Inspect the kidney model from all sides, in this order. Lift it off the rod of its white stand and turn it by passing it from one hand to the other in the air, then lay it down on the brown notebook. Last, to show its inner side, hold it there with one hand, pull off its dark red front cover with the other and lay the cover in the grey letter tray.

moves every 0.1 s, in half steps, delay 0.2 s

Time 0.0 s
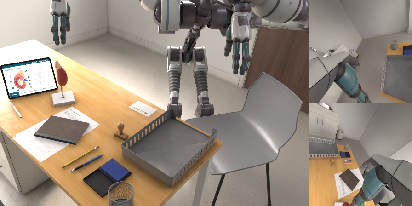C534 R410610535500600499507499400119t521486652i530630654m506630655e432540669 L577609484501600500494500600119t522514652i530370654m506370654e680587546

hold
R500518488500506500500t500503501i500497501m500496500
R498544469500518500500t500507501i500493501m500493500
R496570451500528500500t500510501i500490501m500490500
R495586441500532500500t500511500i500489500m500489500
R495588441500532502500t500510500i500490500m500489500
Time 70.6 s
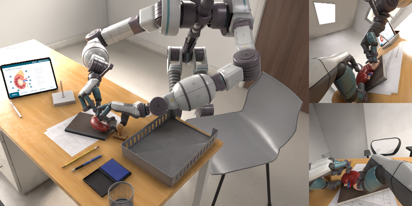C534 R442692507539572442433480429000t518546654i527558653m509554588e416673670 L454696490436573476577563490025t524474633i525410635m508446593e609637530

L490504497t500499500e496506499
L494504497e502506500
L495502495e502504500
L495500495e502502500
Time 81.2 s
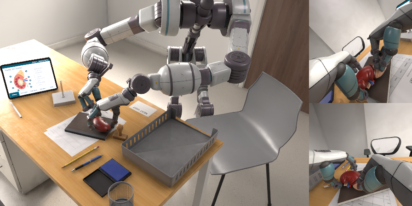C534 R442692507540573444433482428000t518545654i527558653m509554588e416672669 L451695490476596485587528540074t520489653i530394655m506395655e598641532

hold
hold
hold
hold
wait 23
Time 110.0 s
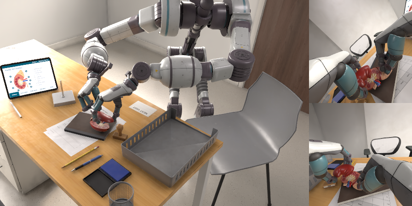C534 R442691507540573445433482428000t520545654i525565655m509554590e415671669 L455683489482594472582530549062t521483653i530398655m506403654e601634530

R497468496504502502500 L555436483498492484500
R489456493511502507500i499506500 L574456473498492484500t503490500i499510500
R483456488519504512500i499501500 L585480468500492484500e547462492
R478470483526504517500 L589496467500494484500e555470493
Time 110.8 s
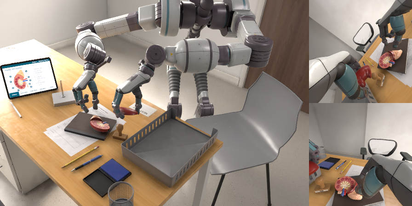C534 R435682504526589462432489427013t522534653i523582655m509554593e404652654 L486670479505595469582514556062t523484653i530398655m506403654e618617527

R474500481531506522500 L591504467500494486500e554480501
R473500478531506522500 L589506467500494486500
R473500478531506522500 L589508465498494486500
R472504480532504520500 L587524469500494486500
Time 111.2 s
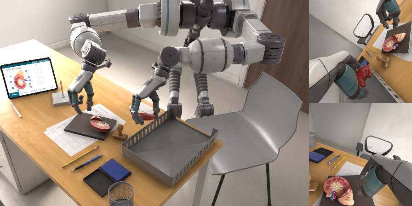C534 R429682500510598481430494429013t522534653i523582655m509554593e400634638 L505671472516593468580507559062t523484653i530398655m506403654e630613527

R474506481530504520500 L580540472500494488500e544504504
R474522481528504520500 L561564478499496492500t500490499i500509499e532518502
R478538483524504517500 L540578483499498496500e520534501
R485546490517504512500 L523582491e512542502
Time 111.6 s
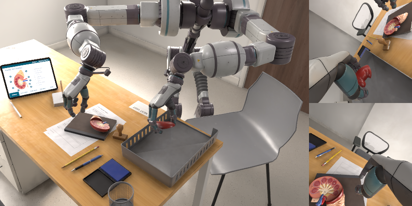C534 R422686497494600505429499430013t522534653i523582655m509554593e400618622 L522681466524592468578501562062t522484653i530398655m506404654e640615528

R493544495507502507500 L515572494500500498500
R498526500 L510556499
R500510502 L506544501
L504526499
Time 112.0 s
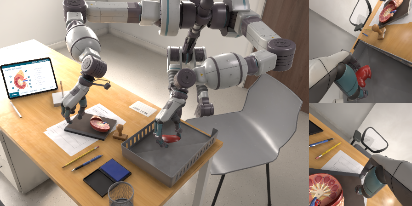C534 R420693496490599510428500431013t522534653i523582655m509554593e402611614 L525694465526591468578500562062t522483653i530399655m506404654e641623528

R500500500 L502516498
L500510500
L500512502
L500512502
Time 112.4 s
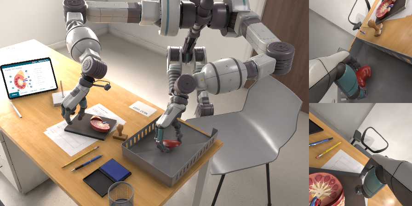C534 R420693496490599510428500431013t522534653i523582655m509554593e402611614 L526698465525591468578500562061t522483653i530399655m506404654e642626529

L500510500
L500506500t501491499i500508499m500504500
Li500507500m500505500e500496500
Lt500494500i500507500m500505500
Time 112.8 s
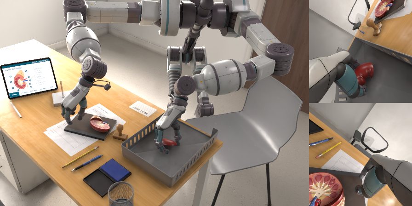C534 R420693496490599510428500431013t522534653i523582655m509554593e402611614 L526699465525591468578500562050t523475653i529406654m506404654e642627529

Lt500495500i500507500m500504500
Lt499494500m500504500
Lt499494499i501506499m500504500
Lt499494499i501506500m500504500
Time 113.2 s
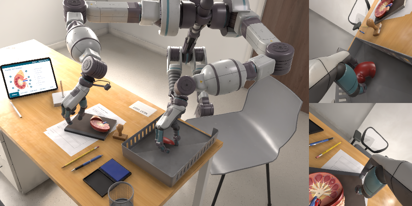C534 R420693496490599510428500431013t522534653i523582655m509554593e402611614 L526699465525591468578501562036t523468652i529412654m506411654e642626529

Lt500495499i501506500m500504500
Lt500498500i500503500m500502500
L500506500t499512502i500491501m500491501
Lt499528503i500478502m500481502
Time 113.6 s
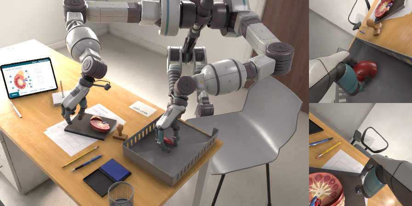C534 R420693496490599510428500431013t522534653i523582655m509554593e402611614 L526699465525591468578501562027t522463652i530416654m506415654e642626529

Lt500533501i500472501m500474501
Lt500525500i501473500m500479500
Lt500513499i501477498m500487499
Li501483497
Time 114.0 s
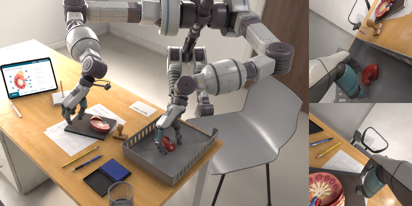C534 R420693496490599510428500431013t522534653i523582655m509554593e402611614 L526699465525591468578500562088t521496654i529389655m506388655e642626529

Li501489498
Li501496499
Li501501501
Li501504501
